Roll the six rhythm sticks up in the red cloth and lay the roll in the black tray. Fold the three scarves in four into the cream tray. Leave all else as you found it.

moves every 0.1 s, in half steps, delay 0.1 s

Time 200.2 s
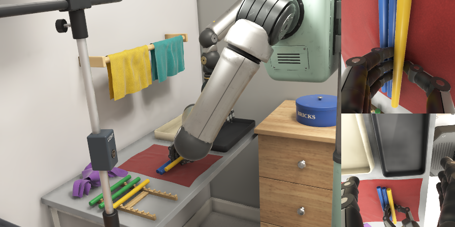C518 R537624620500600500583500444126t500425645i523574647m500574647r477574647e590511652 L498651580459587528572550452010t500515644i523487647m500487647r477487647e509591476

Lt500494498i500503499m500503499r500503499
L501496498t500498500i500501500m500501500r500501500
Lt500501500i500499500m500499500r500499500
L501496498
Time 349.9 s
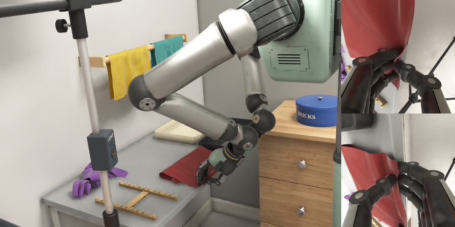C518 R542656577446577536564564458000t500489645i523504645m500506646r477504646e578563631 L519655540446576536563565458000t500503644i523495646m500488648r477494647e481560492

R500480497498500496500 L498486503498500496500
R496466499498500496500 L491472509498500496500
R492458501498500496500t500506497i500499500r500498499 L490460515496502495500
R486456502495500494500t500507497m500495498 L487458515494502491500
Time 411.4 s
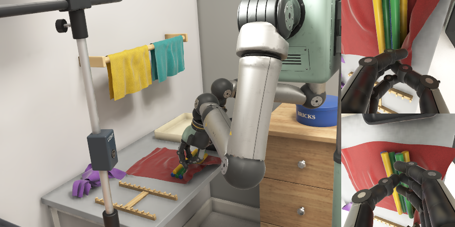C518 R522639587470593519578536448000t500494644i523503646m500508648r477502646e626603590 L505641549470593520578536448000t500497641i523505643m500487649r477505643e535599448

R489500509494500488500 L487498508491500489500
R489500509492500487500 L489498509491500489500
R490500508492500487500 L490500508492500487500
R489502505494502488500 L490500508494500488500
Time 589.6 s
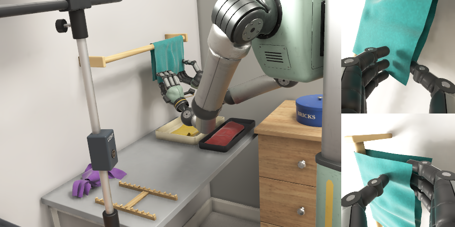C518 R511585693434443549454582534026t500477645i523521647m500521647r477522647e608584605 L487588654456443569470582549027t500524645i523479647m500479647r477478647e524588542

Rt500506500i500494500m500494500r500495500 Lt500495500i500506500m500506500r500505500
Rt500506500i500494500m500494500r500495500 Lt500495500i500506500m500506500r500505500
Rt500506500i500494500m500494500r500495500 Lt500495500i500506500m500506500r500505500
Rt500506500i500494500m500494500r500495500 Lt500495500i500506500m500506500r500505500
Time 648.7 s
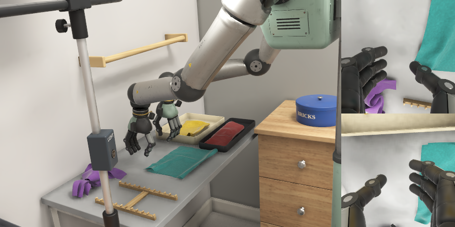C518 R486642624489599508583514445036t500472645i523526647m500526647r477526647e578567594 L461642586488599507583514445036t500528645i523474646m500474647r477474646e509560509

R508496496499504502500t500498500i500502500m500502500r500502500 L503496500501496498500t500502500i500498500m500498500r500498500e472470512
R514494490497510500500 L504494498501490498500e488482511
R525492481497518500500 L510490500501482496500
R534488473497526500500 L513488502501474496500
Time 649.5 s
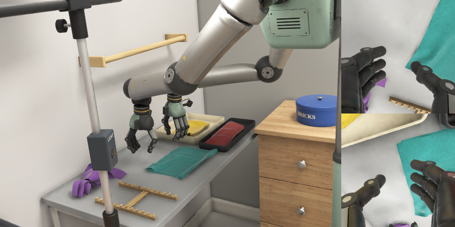C518 R496639617490599507566512426040t500470645i523528647m500528647r477528647e587574587 L463639587491599505594511468040t500530645i523472646m500472647r477472646e507557511

R539490469496532499500 L513490502501468496500
R540490467496532499500 L515490503501470496500
R541492466496532499500 L515492503499468494500
R536492467496532499500 L515494503499468494500
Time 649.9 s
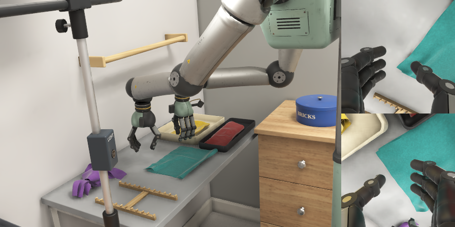C518 R505637609492599506544509410040t500470645i523528647m500528647r477528647e598579580 L466637588494600503600507495040t500530645i523472646m500472647r477472646e511559513

R529496466496532499500 L518496505501468496500
R521500466496530499500 L518498505500470497500
R517502465497532500500 L518498505500468497500
R513502468497532500500 L520500507500468497500
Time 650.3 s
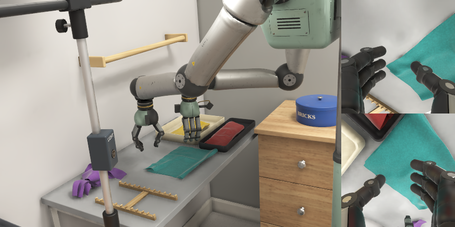C518 R510637602493600505524506403040t500470645i523528647m500528647r477528647e602580578 L469637590496600502599503516040t500530645i523472646m500472647r477472646e514560514

R510504468497532500500 L523504506497468498500
R507506466497530500500 L524504507497470498500
R505508465497530500500 L526504508498470499500
R505508465497532500500 L524506507500468497500
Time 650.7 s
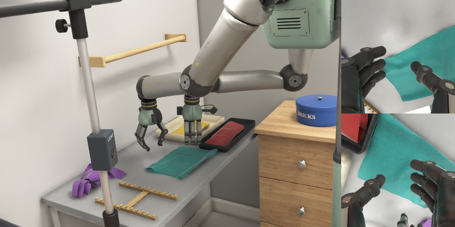C518 R512638595494600505500505400040t500470645i523528647m500528647r477528647e605581577 L474638591498600500592502539040t500530645i523472646m500472647r477472646e517561516

R508508464497532500500 L524508507498468496500e504494512
R508508464497532500500 L525508506498468496500e502494514
R507506466497532500500 L523506506498468499500
R505506465496532499500 L523508506498468499500
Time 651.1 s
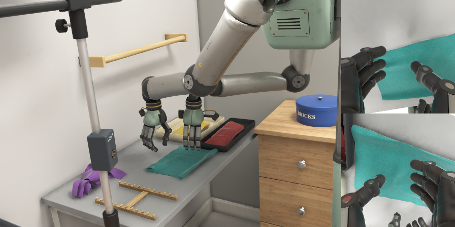C518 R514640588494600504475503403040t500470645i523528647m500528647r477528647e606581575 L479640593501600498580500560040t500530645i523472646m500472647r477472646e520561518

R507508466496532499500 L523508506498468496500
R506510470497530500500 L520508507498468496500
R506512475498526499500 L517510504498474499500
R503514478498518499500 L517514504500482500500
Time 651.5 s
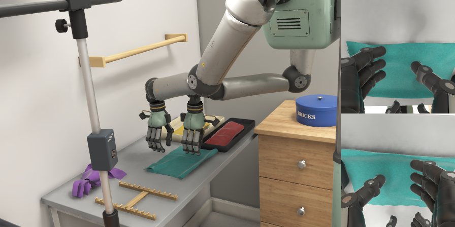C518 R515643580495600503451501413040t500470645i523528647m500528647r477528647e606581573 L484642595504600497560500580040t500530645i523472646m500472647r477472646e523561521

R503520482499510502500 L515520503500490500500
R502526490e491498481 L510524502500496500500
R501524496500502500500e489496485 L504524501
R500520497e492498490 L504520498
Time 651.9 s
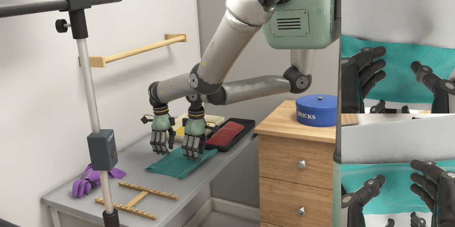C518 R515647577495600503445500417040t500470645i523528647m500528647r477528647e606581571 L486646596504600497555500584040t500530645i523472646m500472647r477472646e524561522

R501512498e495498494 L502510497
R502504497 L501502498
L501498498
hold
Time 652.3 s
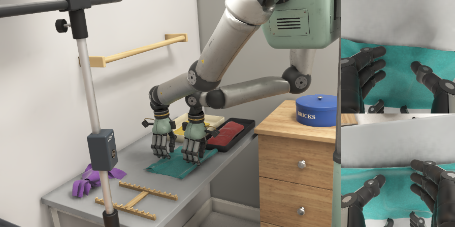C518 R515650577496600503444500417040t500470645i523528647m500528647r477528647e605581569 L486649596504600497555500583040t500530645i523472646m500472647r477472646e523559523

hold
R500504503 L501502498
R500510503 L502508501
R499512502 L500510503
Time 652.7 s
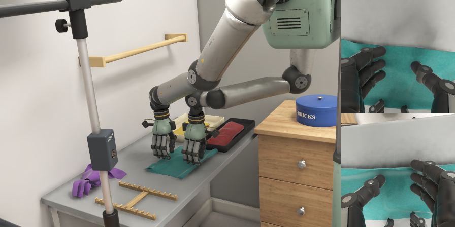C518 R515651577496600503444500417040t500470645i523528647m500528647r477528647e605581569 L486650596504600497555500583040t500530645i523472646m500472647r477472646e523559524

R500512503 L502508501
R500508503 L502504501
hold
R501498498
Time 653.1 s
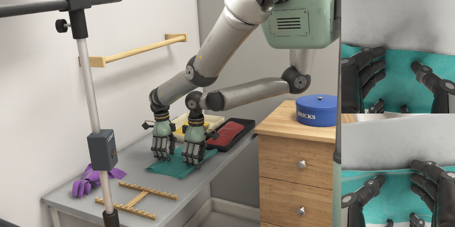C518 R515653578496600503444500417040t500470645i523528647m500528647r477528647e604581568 L486652597504600497555500583040t500530645i523472646m500472647r477472646e522556526

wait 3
L502498497
R501502498 L502500497
R501504498 L502502497
R501504498 L502502497
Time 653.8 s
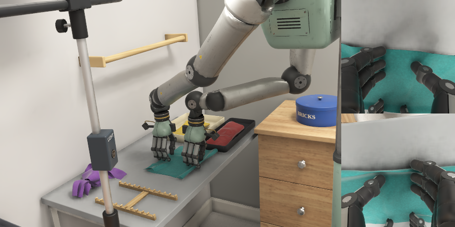C518 R515653578496600503444500417040t500470645i523528647m500528647r477528647e604581568 L486653597504600497555500583040t500530645i523472646m500472647r477472646e522556526

R503504500 L502504497
Li500499501
hold
Rm500501500
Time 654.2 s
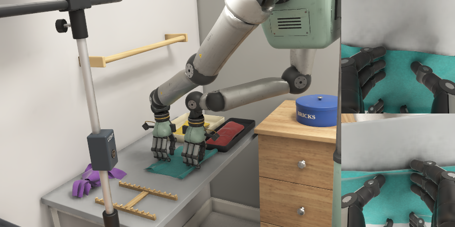C518 R515654578495600503444500417040t500470645i523528646m500528647r477528647e604581568 L486653597504600497555500583040t500530645i523472646m500472646r477472646e521555527

R503504500
Ri500501501 Lt500500501
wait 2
Rt500501500i500499501m500499500r500498500 Lt500499500i500501500m500501500r500501500
Rt500505500i500496500m500495500r500494499 Lt500495500i500505500m500505500r500504500
Rr500494500
R503506500t500505500i500495500m500495500r500495500 Lt500495500r500504500
Rt500505500m500495500r500495500 Lt500495500i500504500m500504500r500504500
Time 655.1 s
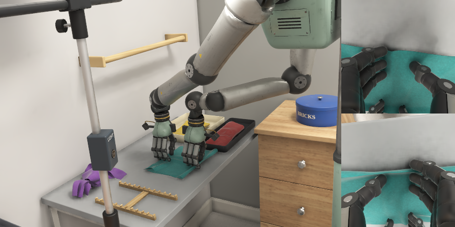C518 R515654578495600502444499417034t500473645i523527646m500525647r477523646e604581568 L486653597504600497555500583034t500527645i523475646m500475646r477475646e521555527

Rm500495500r500495500 Lt500495500i500504500m500504500r500504500
R503504502t500504500i500496500m500495500r500495500 Lt500495500m500504500r500504500
Rt500504500i500496500m500495500r500495500 Lt500495500i500504500m500504500r500504500
Rt500504500i500496500m500495500r500495500 Lt500495500m500504500r500504500
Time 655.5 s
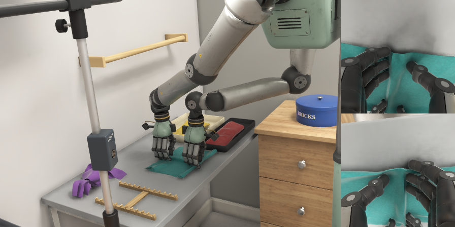C518 R515654578495600502444499417024t500477645i523524646m500519647r477518647e604581568 L486653597504600497555500583025t500522645i523480646m500479646r477479646e521555527

R503504500t500504500i500496500m500495500r500495500 Lt500495500i500503500m500504500r500504500
Rt500504500m500495500r500495500 Lt500495500i500503500m500504500r500504500
R503506500t500504500i500496500m500495500r500495500 Lt500496500i500503500m500504500r500504500
Rt500504500m500495500r500495500 Lt500496500i500503501m500504500r500504500
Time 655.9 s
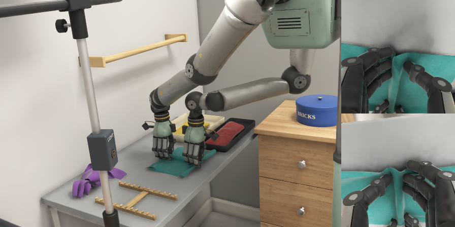C518 R515654578495600503444500417015t500481645i523521646m500514647r477512647e604581568 L486653597504600497555500583016t500517645i523483646m500483646r477484646e521555527

Rt500504500i500496501m500495500r500495500 Lt500496500i500503501m500504500r500504500
R504504501t500504500m500495500r500495500 L503506495t500496500i500503500m500504500r500504500
Rt500504500i500496501m500495500r500494500 Lt500496500i500504500m500504500r500504500
Rt500505500i500495500m500495500r500494500 L502504494t500496500i500504500m500504500r500504500
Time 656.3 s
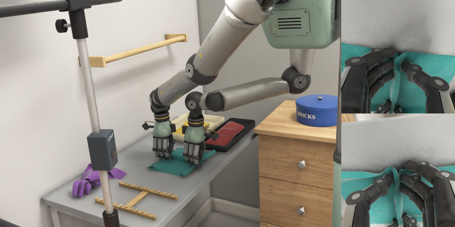C518 R515653578495600503444500417005t500486645i523519647m500508647r477506647e604581568 L486653597504600497555500583008t500512645i523488646m500487646r477489646e521555527

Ri500495500m500495500r500494500 L502504494t500496500m500504500r500505500
Rt500505500i500495500m500494500 Lt500495500i500504500m500505500r500505500
Rt500501500i500495500m500498499r500497499 Lt500501500i500504501m500505500r500505500
Ri500495500 Lt500501500m500505500r500505500
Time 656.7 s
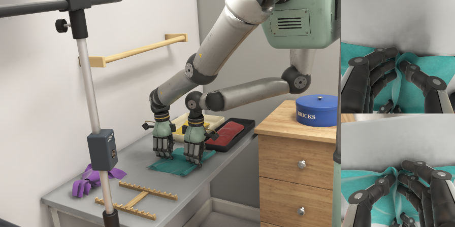C518 R515653578495600503444500417001t500487646i523513647m500506648r477502648e604581568 L486653597504600497555500583003t500510645i523492646m500489647r477493647e521555527

Rt500500499i500495500 Li500504501m500506500r500506500
Ri500495500 L503504495i500505500m500506500
Ri500495500 Li500505500m500506500
Ri500495500 Lt500496499i500501500m500503499r500503499
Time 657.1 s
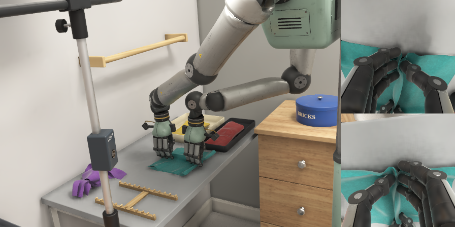C518 R514653578495600503444500417002t500487645i523508647m500506647r477502648e604581568 L486653597504600497555500583001t500513645i523497647m500493647r477498648e521555527

R504504501i500495500 Lt500490496i500503498m500505497r500506497
Ri500495500 L503502495t500484493i500506497m500508496r500508496
R503506500i500500499r500498499 L503502495t500483492i500507496m500509495r500509495
Rt500507498i500498499m500496499r500495498 L502502497m500510496r500508496
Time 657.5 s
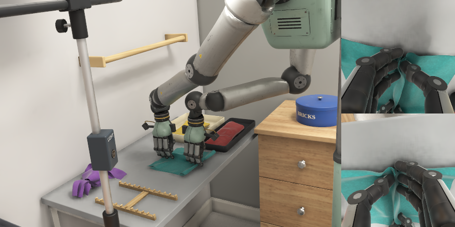C518 R514653578495600503444500417002t500486645i523503647m500506647r477502647e604581568 L486653597504600497555500583001t500511645i523499646m500493647r477500647e521555527

Rt500512495i500496498m500493497r500492496 L502504497i500504498
Rt500516493i500494497m500491496r500491495
Rt500515493
hold
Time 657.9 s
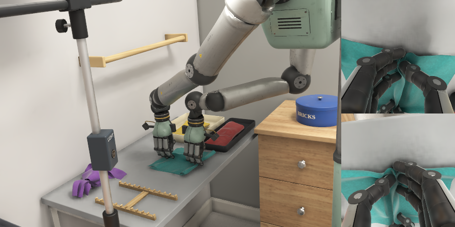C518 R514653578495600503444500417000t500488644i523501645m500506647r477500646e604581568 L486653597504600497555500583001t500511645i523501645m500492647r477501646e521555527

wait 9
R506506499 L501502496
hold
hold
L502504497
R504506498
hold
hold
hold
L501502496
hold
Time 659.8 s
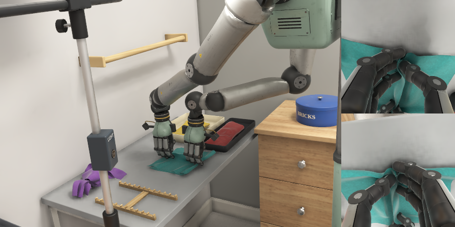C518 R514654578495600503444500417000t500488644i523501645m500506647r477500646e604581568 L486653597504600497555500583001t500511645i523501645m500492647r477501646e521555527

hold
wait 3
Le487486508
hold
R504502498 L501500496
